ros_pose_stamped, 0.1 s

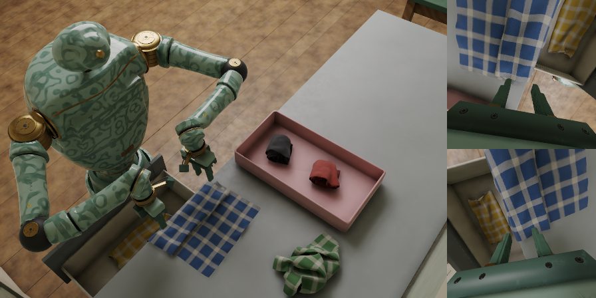R 480 -142 868, 16 -1 -99, 98 -6 16, 42. L 480 78 868, 15 0 -99, -99 -8 -15, 42. Base. Camera 1081 -421 2047, -42 42 -80, 76 65 -6
right_pose: {position: {x: 0.4803, y: -0.1424, z: 0.8683}, orientation: {x: 0.727, y: 0.682, z: 0.058, w: 0.058}}
right_gripper: {position: 0.0422}
left_pose: {position: {x: 0.4799, y: 0.0784, z: 0.8681}, orientation: {x: -0.732, y: 0.677, z: -0.057, w: 0.052}}
left_gripper: {position: 0.0418}
base: {forward: 0.0000, left: 0.0000, turn_left: 0.000}

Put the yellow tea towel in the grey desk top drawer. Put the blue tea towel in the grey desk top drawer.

right_pose: {position: {x: 0.4921, y: -0.1474, z: 0.8988}, orientation: {x: 0.712, y: 0.698, z: 0.048, w: 0.051}}
left_pose: {position: {x: 0.4902, y: 0.0868, z: 0.8986}, orientation: {x: -0.726, y: 0.684, z: -0.046, w: 0.044}}
base: {forward: 0.0001, left: 0.0002, turn_left: 0.000}
